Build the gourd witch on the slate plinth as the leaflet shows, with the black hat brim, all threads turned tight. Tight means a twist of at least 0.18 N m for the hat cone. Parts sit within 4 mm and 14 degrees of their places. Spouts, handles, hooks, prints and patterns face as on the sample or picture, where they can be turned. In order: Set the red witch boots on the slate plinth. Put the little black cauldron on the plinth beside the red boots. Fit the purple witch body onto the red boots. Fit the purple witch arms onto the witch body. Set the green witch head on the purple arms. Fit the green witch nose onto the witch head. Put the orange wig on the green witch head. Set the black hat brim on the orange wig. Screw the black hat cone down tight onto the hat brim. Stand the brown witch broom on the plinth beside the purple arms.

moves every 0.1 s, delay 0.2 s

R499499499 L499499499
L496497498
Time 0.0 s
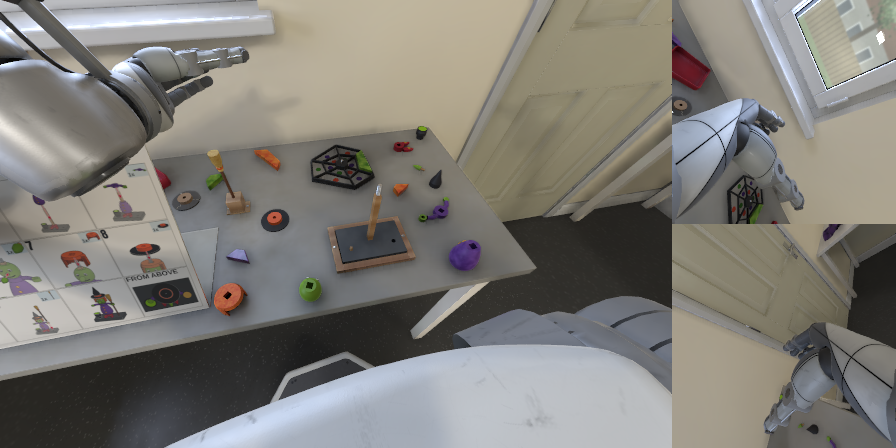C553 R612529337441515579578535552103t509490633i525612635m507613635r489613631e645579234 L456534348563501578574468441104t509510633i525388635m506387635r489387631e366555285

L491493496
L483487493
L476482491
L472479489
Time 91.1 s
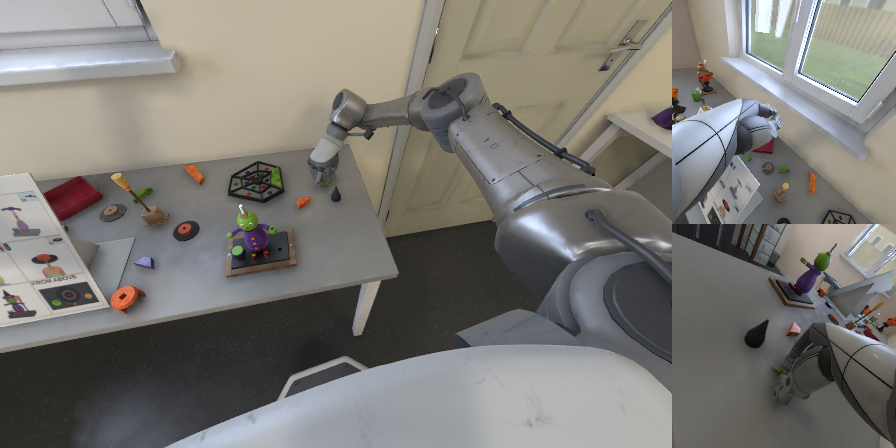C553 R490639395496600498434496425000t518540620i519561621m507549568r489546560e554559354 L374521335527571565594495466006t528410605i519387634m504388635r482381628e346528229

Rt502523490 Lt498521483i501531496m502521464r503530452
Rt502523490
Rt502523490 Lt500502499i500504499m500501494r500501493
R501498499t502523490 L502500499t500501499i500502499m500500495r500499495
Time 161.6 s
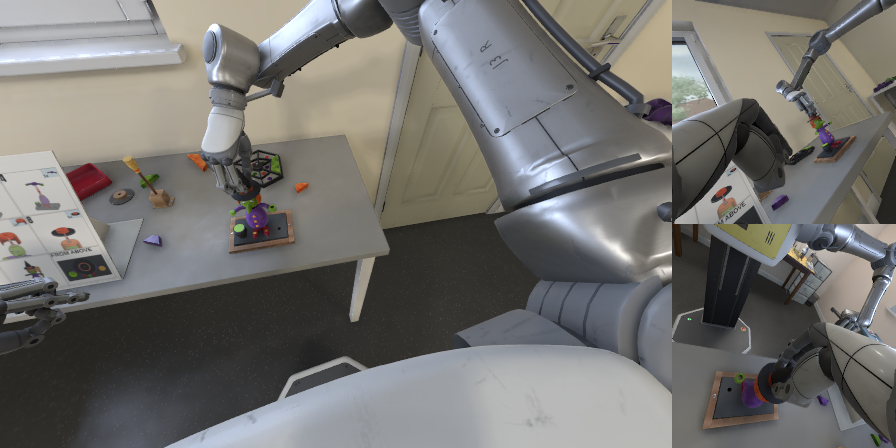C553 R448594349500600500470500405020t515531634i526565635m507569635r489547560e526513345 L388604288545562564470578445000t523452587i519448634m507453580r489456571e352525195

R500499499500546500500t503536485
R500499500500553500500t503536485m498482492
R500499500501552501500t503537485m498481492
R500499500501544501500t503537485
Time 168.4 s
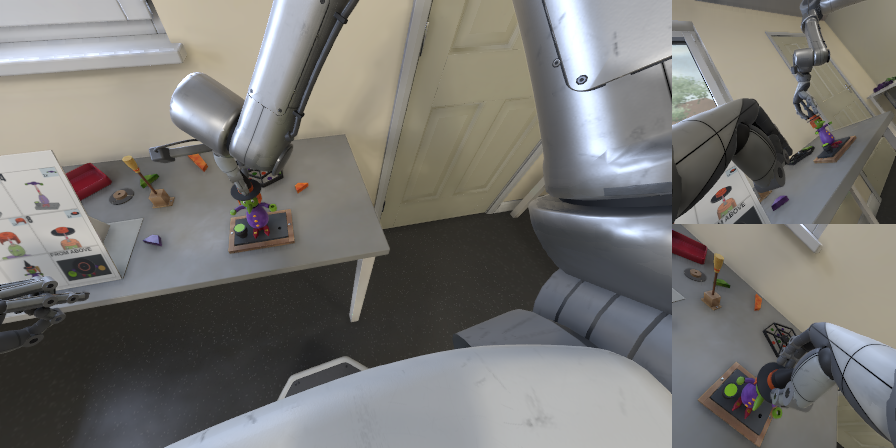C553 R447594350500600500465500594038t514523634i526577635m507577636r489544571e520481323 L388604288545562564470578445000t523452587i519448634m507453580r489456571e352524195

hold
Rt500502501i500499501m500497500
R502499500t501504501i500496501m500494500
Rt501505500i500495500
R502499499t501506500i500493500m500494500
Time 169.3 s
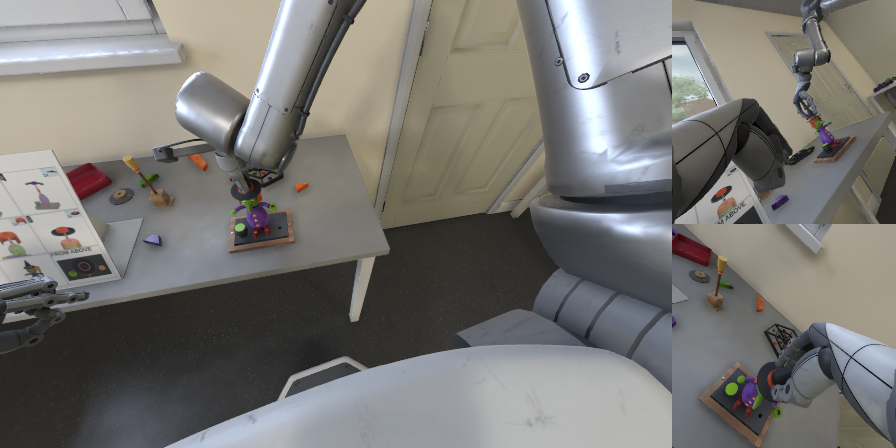C553 R447594350500600500465500594025t515528635i526570636m507570636r489544571e521481324 L388604288545562564470578445000t523452587i519448634m507453580r489456571e352524195

Rt501504499i500499500m499497499
Rt502518496i498494498m499490498r500500499
Rt503528491i497488495m499486495r500500497
Rt503528491i498487495m499486494r500500497
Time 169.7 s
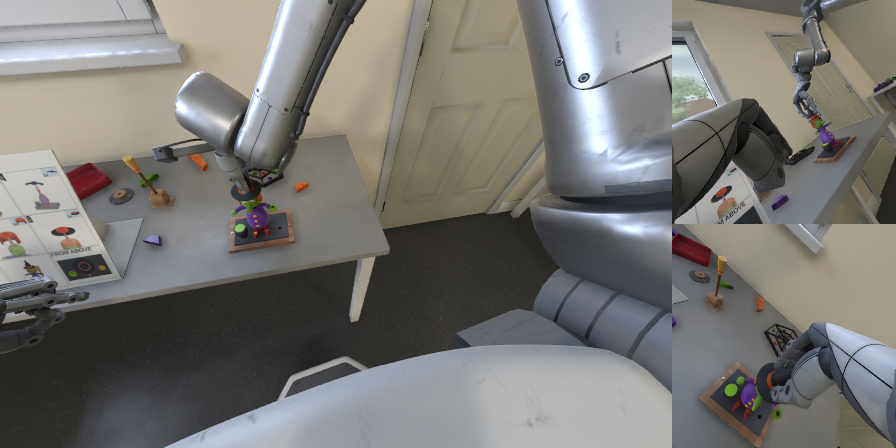C553 R447594350500600500465500594024t515527635i526566636m507568635r489543571e521481324 L388604288545562564470578445000t523452587i519448634m507453580r489456571e352524195

Rt503528491m499485494r500500497
Rt503527491r500500497
Rt502527491r500500497
Rt502527491m500485493r500500497
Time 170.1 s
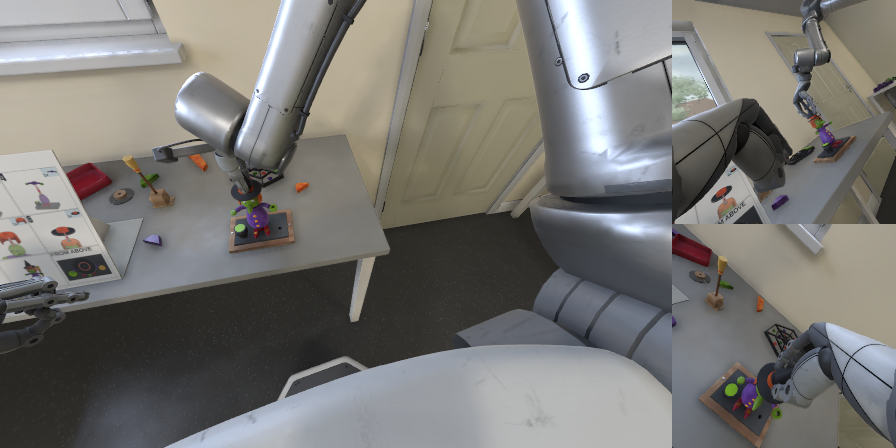C553 R447594350500600500465500594020t515529634i526565635m506567636r489544567e521481324 L388604288545562564470578445000t523452587i519448634m507453580r489456571e352524195

Rt502527491r500501497
Rt502527491r500501497
R502499500500501500500t502527491i497488496r500501497
R502499500500506500500t502527491r500501498
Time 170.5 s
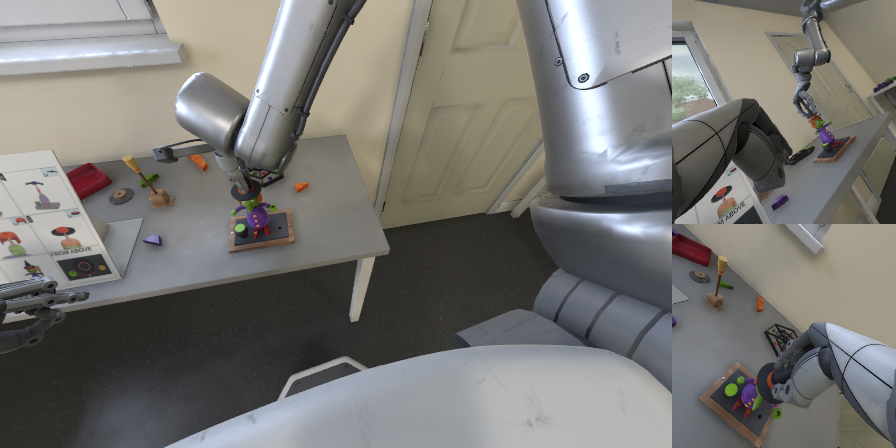C553 R447594350500600500465500594020t515529634i526565635m506567636r489544564e521481324 L388604288545562564470578445000t523452587i519448634m507453580r489456571e352524195

R502499500500514500500t502529490i497487495m500484492
R501499500500525500500t503532488i497485494m500482491r500502499e471497482
R501499500500534500500t503536486i497483493m499481490
R502499499500532499500t503537485m499480490
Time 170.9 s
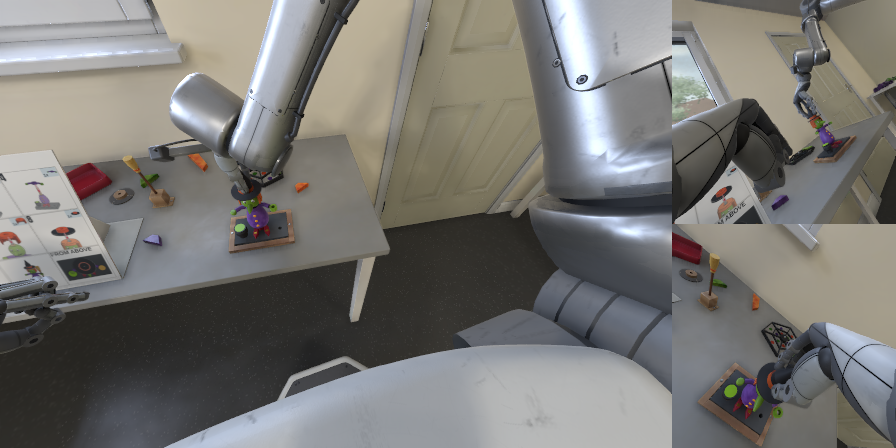C553 R448594350500600500478500597020t515529634i526565635m507567636r489545561e516480320 L388604288545562564470578445000t523452587i519448634m507453580r489456571e352524195

R503500499500524499500t503538485i497485494
R503500499500514500500t503537485m499478489
Rt503536485
Rt503536485i496488495
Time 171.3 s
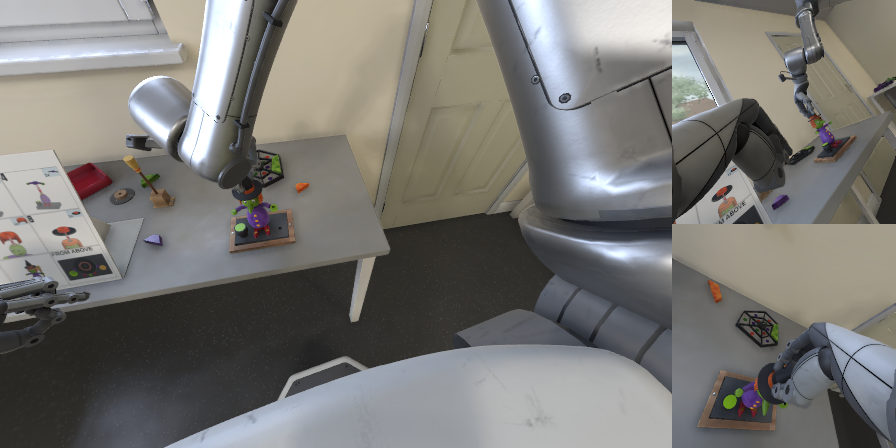C553 R448594350500600500517500599019t515530634i527562634m509568636r489547560e507481315 L388604288545562564470578445000t523452587i519448634m507453580r489456571e352525195

Rt503536485
R501499499500500500500t503536486
Rt503535486
Rt503535486
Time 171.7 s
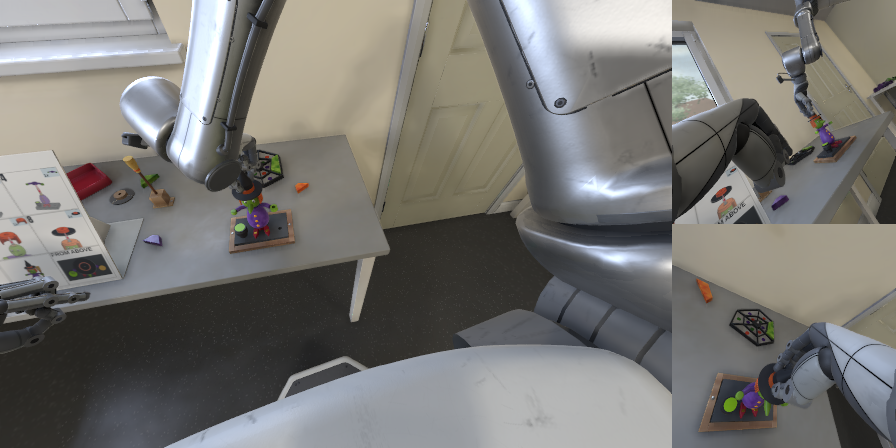C553 R448594350500600500519500598018t515530634i526561634m508569636r489547560e507481315 L388604288545562564470578445000t523452587i519448634m507453580r489456571e352525195

Rt503535485
R502499499500500500500t503535485
Rt503535485m498477488
Rt503535486
Rt503535486
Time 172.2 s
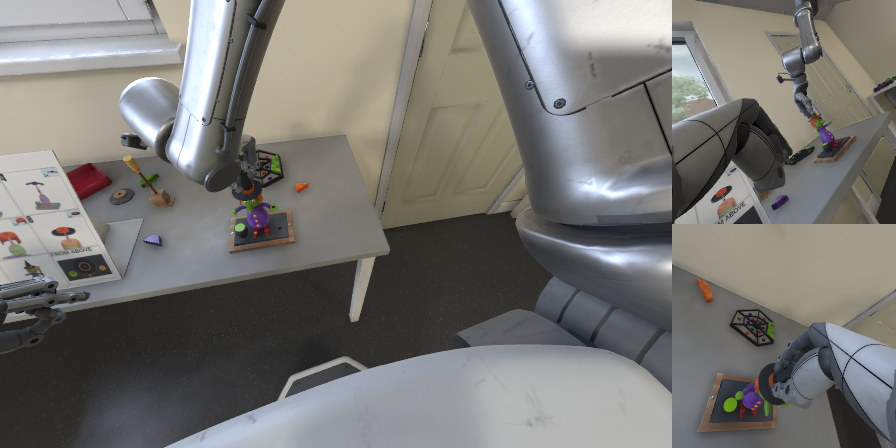C553 R448594350501600501518499598018t515531634i526562634m508569636r489547560e506481315 L388604288545562564470578445000t523452587i519448634m507453580r489456571e352525195

Rt502533488i497488496m497478489
Rt501517495i499494498m499489495
R502500499499501501500t500499500i500501500m501500500
R503501499m502501500
R503500500499501500500i500501500m501501500
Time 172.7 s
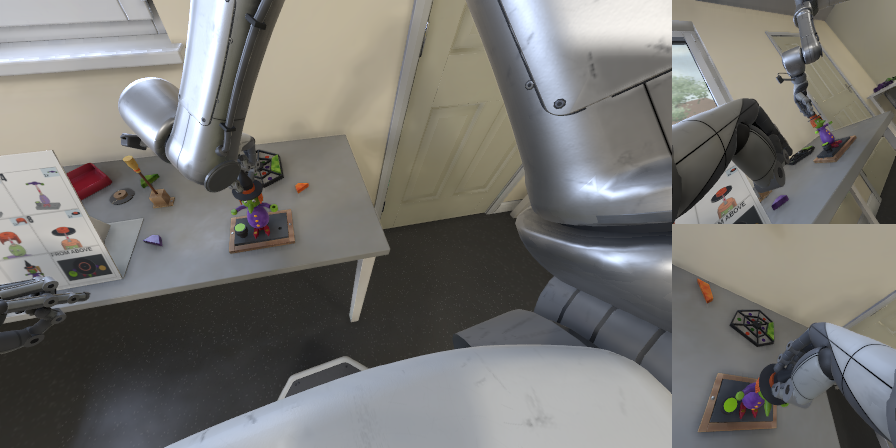C553 R447594350500600501519499598019t515530634i526562635m507569636r489547560e507481315 L388604288545562564470578445000t523452587i519448634m507453580r489456571e352525195

Rt500500499i500501500
Rt500499500i500502500m501501500
R502500499500496500500t499496500i500506500m500505500r500499501
R502499499500490500500t499493500i500513500m499508500r500498505
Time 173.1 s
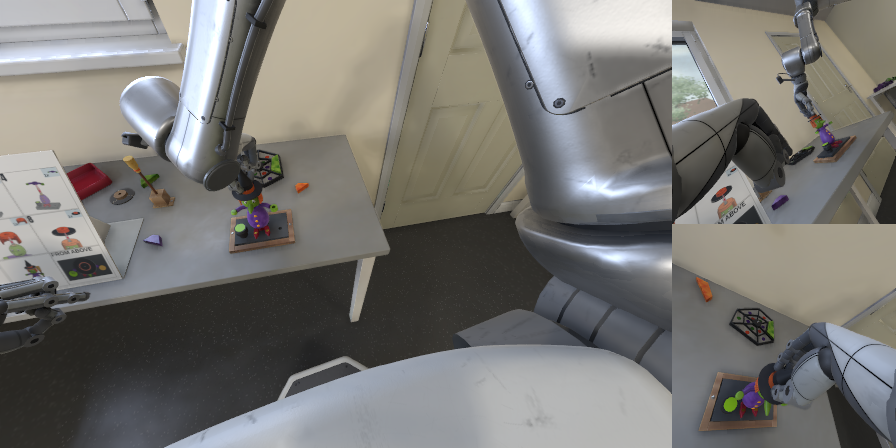C553 R448594350500600500519500598024t515527634i526564635m508571636r489547560e507481315 L388604288545562564470578445000t523452587i519448634m507453580r489456571e352525195

R502499499500479500500i500515500r500497507
R501499499500468501500t500499500i499508500m499503499r500498507
R501499499500466501500t500502500i499501500r500499506e529501519
R502499499499472501500
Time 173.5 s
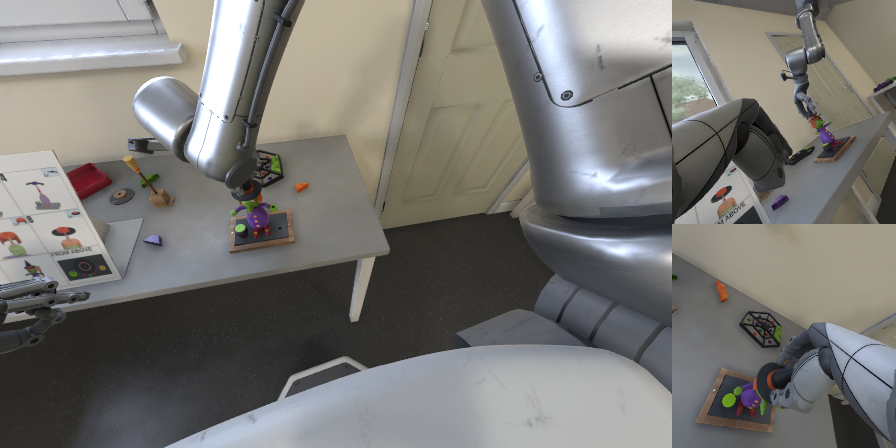C553 R448594350501600500499500600040t514521634i526578635m507578636r489544566e510480317 L388604288545562564470578445000t523452587i519448634m507453580r489456571e352525195

R501499498499482501500
Rr500500501
hold
R501500499500500500500
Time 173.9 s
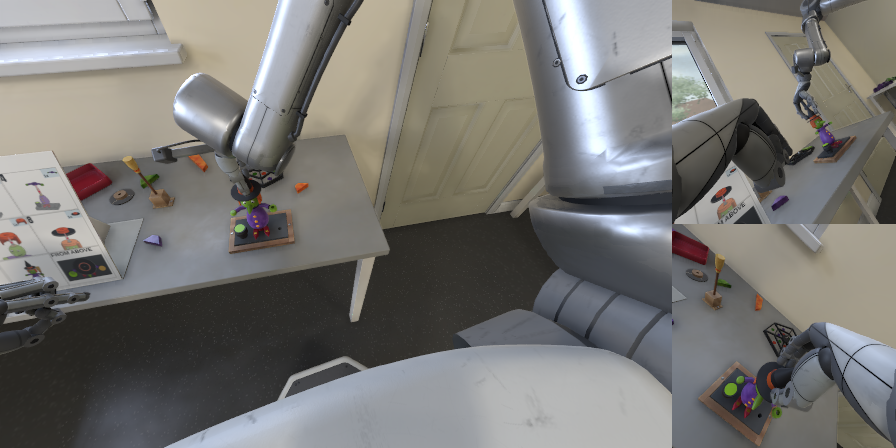C553 R447594349500600500465500594038t514523634i525577635m507578635r489544571e520481323 L388604288545562564470578445000t523452587i519448634m507453580r489456571e352525195

Ri500501500
Rt500503500i500498500m500497500
Rt501504500i500497500m500496500
Rt501504500m500496500
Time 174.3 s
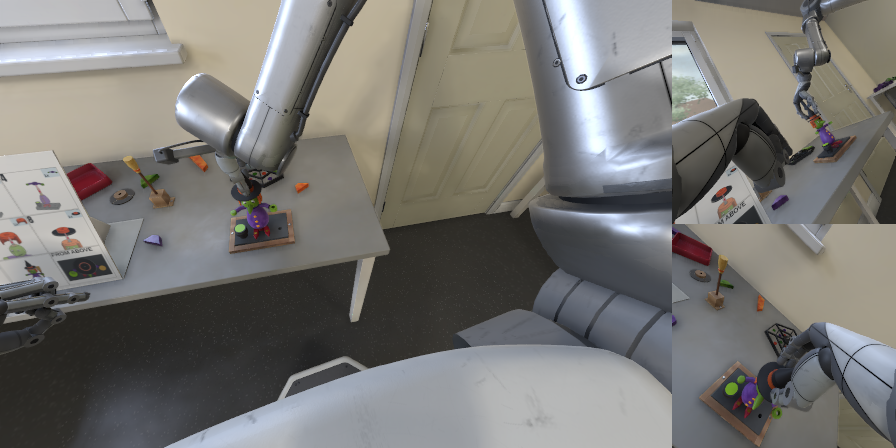C553 R448595349501600500465501594038t514524634i525578635m507578635r489543571e521481324 L388604288545562564470578445000t523452587i519448634m507453580r489456571e352525195

Rt501504500i500497500m500496500
Rt500499500i500497500m500496500
Ri500497500m500496500
Ri500497500m500495500
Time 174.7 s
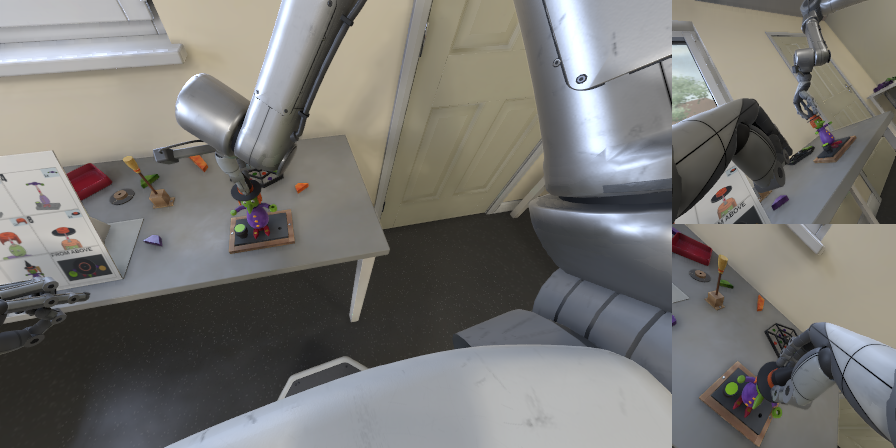C553 R448595349500600500465501594029t515528634i525574635m507573635r489543571e521481324 L388604288545562564470578445000t523452587i519448634m507453580r489456571e352525195

Ri500497500m500498500
R502499499i500497500m500501500
Ri500497500
Ri500497500
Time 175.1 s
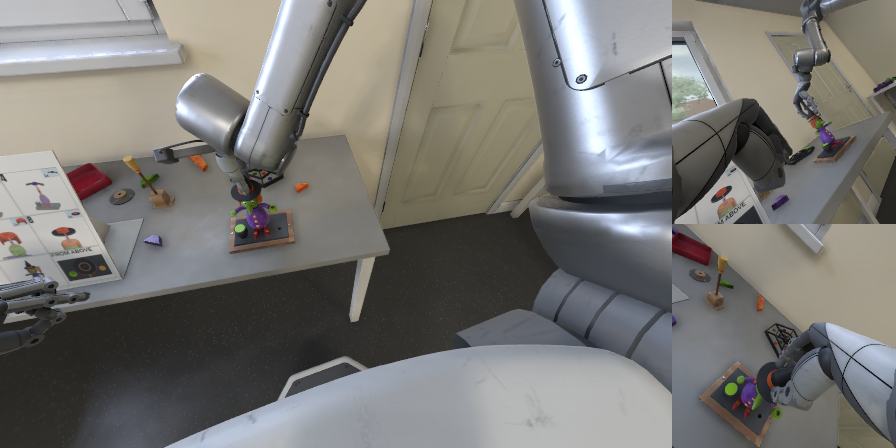C553 R448595349500600500465501594027t514526634i525569635m507570635r489543571e521481324 L388604288545562564470578445000t523452587i519448634m507453580r489456571e352525195

Ri500496500
Rt501508499i500498500m500496499
Rt502522494i499491497m499489496r500500497
Rt503531490i498486495m499485494
Rt502524493i498489496m499489496r500500497
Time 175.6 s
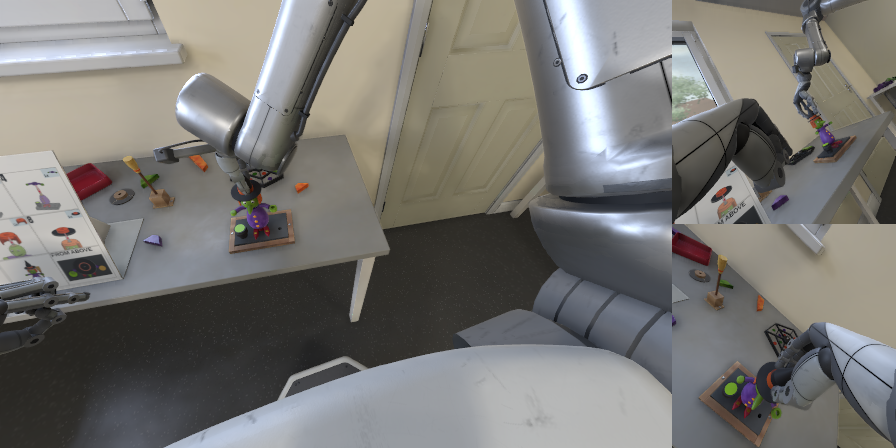C553 R448594349500600500465501594023t515529634i526567635m507569635r489544571e521481324 L388604288545562564470578445000t523452587i519448634m507453580r489456571e352525195

Rt502524493i498488496m500488495r500500497
Rt502524493r500500497
Rt502525492m500487495r500500497
Rt502528490i497486495m499485494r500501497
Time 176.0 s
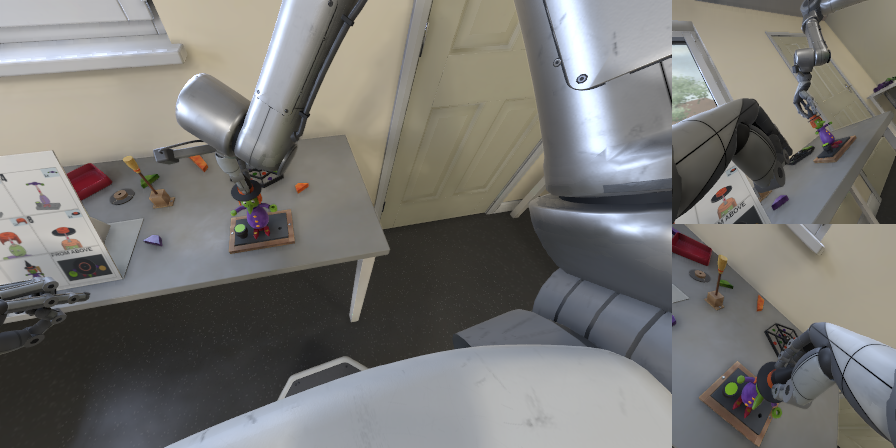C553 R448594350500600500465500594021t515530634i526567635m507569635r489544566e521481324 L388604288545562564470578445000t523452587i519448634m507453580r489456571e352525195

Rt503532488i497484494m499484493r500501497
Rt503534487i497483494m499482492r500501497
Rt503534487
Rt503534487r500501498
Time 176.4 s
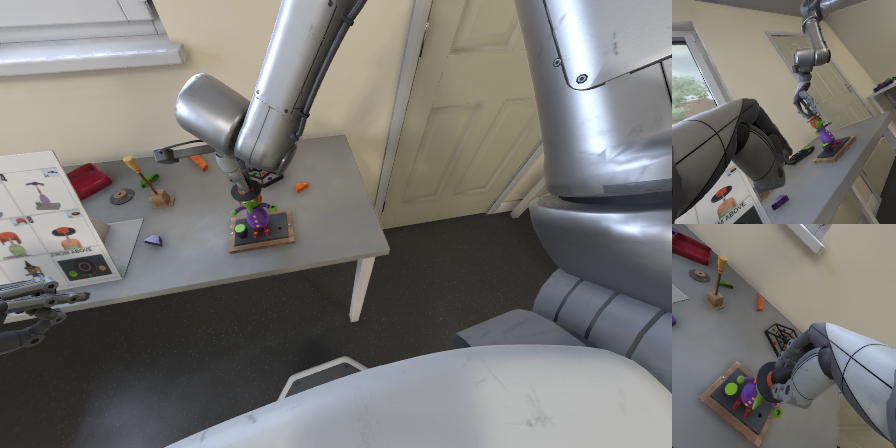C553 R448594350500600500465500594021t515530634i526566635m507569635r489545562e521481324 L388604288545562564470578445000t523452587i519448634m507453580r489456571e352525195

Rt503534486
Rt503534486r500502499
Rt503534486
Rt503533486
Rt503533486
Rt503533486i496483493
Rt503533487
Rt503533487i497483493
Rt502533487
R502499499500504500500t502533487
R502499500500510500500t502533487
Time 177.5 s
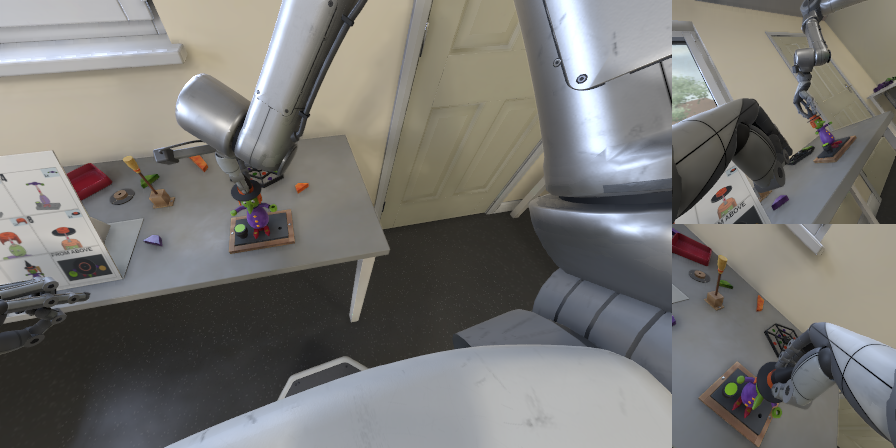C553 R448594350500600500465500594021t515530634i525567635m507569635r489547560e521481324 L388604288545562564470578445000t523452587i519448634m507453580r489456571e352525195

R501499500500520500500t502533487e477497485
R501499500500531500500t502534487
R501499499500534500500t502534487
R502499499500529500500t502533487i497485494m499482491
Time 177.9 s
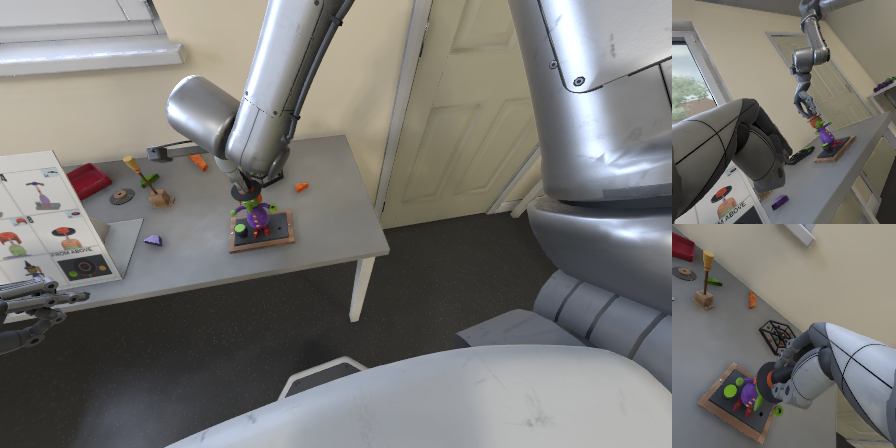C553 R448594350500600500484500599020t515530634i526565635m507568635r489547560e513480319 L388604288545562564470578445000t523452587i519448634m507453580r489456571e352525195

R503499500500518500500t502534487i497486495e482503490
R503500499500508499500t502533487i497488495m498480490
Rt502533487i497489496
Rt502532487
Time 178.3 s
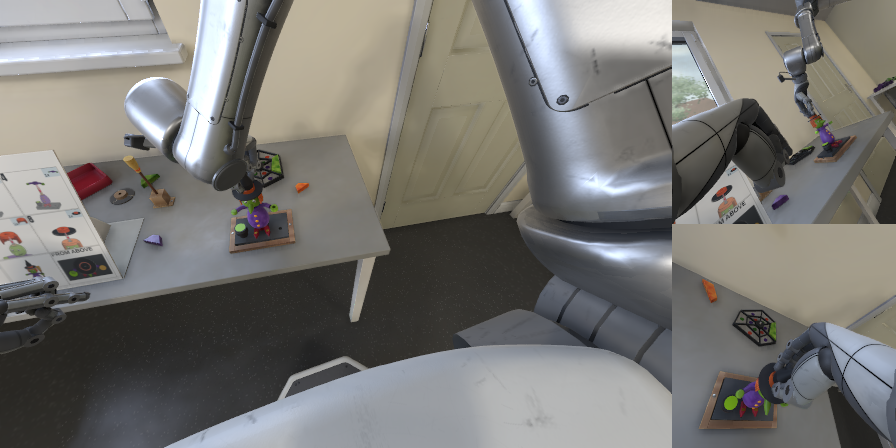C553 R448594350500600500518500598018t515531634i526562634m508570635r489547560e507480314 L388604288545562564470578445000t523452587i519448634m507453580r489456571e352525195

R501499499500500500500t502532487m500479490
Rt501532487
Rt501532487
Rt501532487
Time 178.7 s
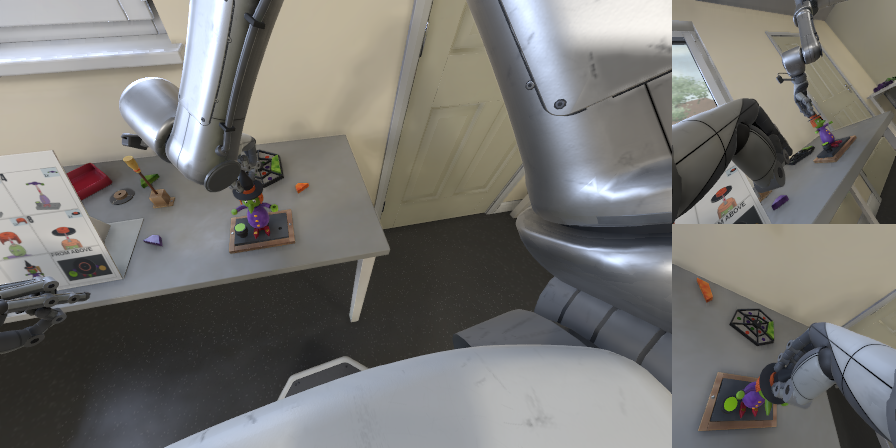C553 R448594350500600500519500598018t516532633i526562634m506570635r489547560e506480314 L388604288545562564470578445000t523452587i519448634m507453580r489456571e352525195

R502499500t501532487
R501499499t501532487
Rt501532487
Rt501532487
Rt501532487
Rt500530489i497490496
R503499500t500515495i499495498m499490496
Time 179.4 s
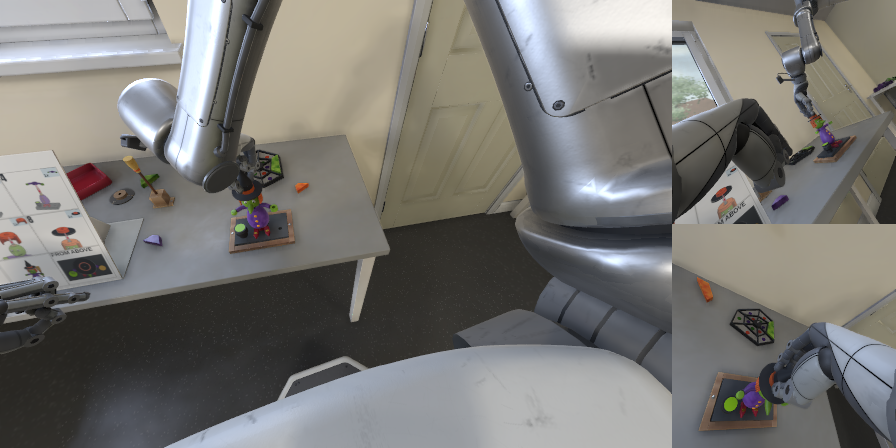C553 R447594350501600501519499598018t516532633i526563634m507570635r489547560e506481314 L388604288545562564470578445000t523452587i519448634m507453580r489456571e352525195

Rt500500499i501500500m500499500
R503500500499501501500t500499500i500501500m500501500
hold
Rt500501500i499501500m500501500
Rt500500499i500502500m500502500
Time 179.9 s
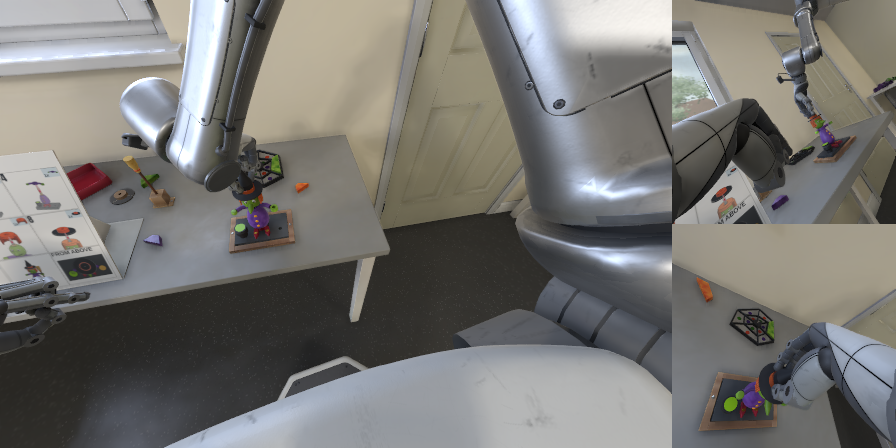C553 R448594350500600500519500598022t515529634i526564635m507571636r489547560e506481315 L388604288545562564470578445000t523452587i519448634m507453580r489456571e352525195

Rt499496500i500506500m500505500r500499501
Rt499493500i500514500m500508500r500498505
R502499499500494500500t499491500i499516500m500508500r500497507
R501499499500485500500t499496501i500509501m500504500r500497507
